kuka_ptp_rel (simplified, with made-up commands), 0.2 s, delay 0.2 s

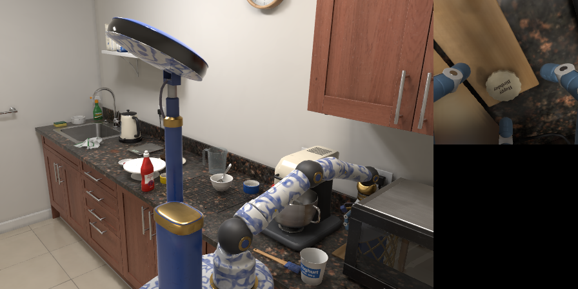R joints 10 58 -5 51 4 72 -43, 666 -130 63, -1 0 -100, 87 49 -1, 88, tips 0 -53 147, 45 26 147, -44 26 147. Torso joints 575. Base. Camera -692 -714 871, 65 70 -31, 73 -68 1

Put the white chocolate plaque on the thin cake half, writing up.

PTP_REL {A1 0.06, A2 0.44, A3 -0.15, A4 0.81, A5 0.07, A6 -1.69, A7 0.54}
GRIP(95.8)
